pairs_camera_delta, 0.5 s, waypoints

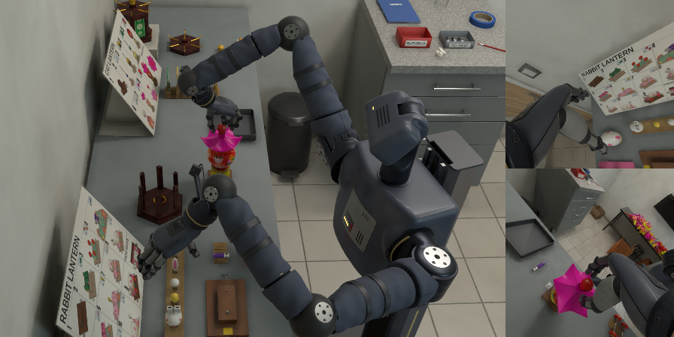R -93 -127 1900, -5 73 68, 92 -23 32, 42, tips 14 18 124, 24 75 125, 6 76 125, -10 40 61, -21 39 56. L -182 200 1368, -6 73 68, 93 -20 30, 96, tips 15 12 123, 21 -106 124, 4 -106 125, -13 -107 122, -28 -104 102. Base. Camera 1429, 6 -73 -68

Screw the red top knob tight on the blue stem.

R: position x=+2 y=-20 z=-11 grip=+1 thumb thumb_x=+1 thumb_y=+0 thumb_z=+0 index index_x=+0 index_y=+0 index_z=+0 middle middle_x=+0 middle_y=+0 middle_z=+0 ring ring_x=+0 ring_y=+0 ring_z=+4 little little_x=+0 little_y=+0 little_z=+3 | L: position x=+0 y=+0 z=+0 | base forward=+0 left=+0 turn_left=+0.0
